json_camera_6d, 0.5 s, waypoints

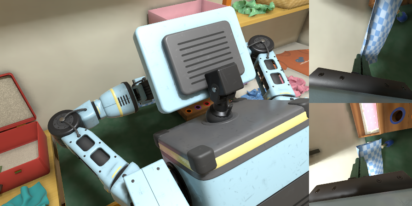R 72 -107 987, -31 -1 95, 30 95 10, 2. L -82 -53 935, -31 -1 95, 30 95 11, 2. Base. Camera 762, -7 -78 -63
{"right": {"position": [0.072, -0.107, 0.987], "rotation": [0.901, -0.317, 0.296, 0.299, 0.948, 0.105], "gripper": 0.002}, "left": {"position": [-0.082, -0.053, 0.935], "rotation": [0.900, -0.323, 0.294, 0.304, 0.947, 0.108], "gripper": 0.002}, "base": [0.000, 0.000, 0.000]}

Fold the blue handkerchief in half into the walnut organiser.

{"right": {"position": [0.072, -0.107, 0.987], "rotation": [0.901, -0.317, 0.296, 0.299, 0.948, 0.106], "gripper": 0.000}, "left": {"position": [-0.082, -0.053, 0.935], "rotation": [0.900, -0.322, 0.294, 0.304, 0.947, 0.108], "gripper": 0.003}, "base": [-0.001, -0.086, -0.001]}
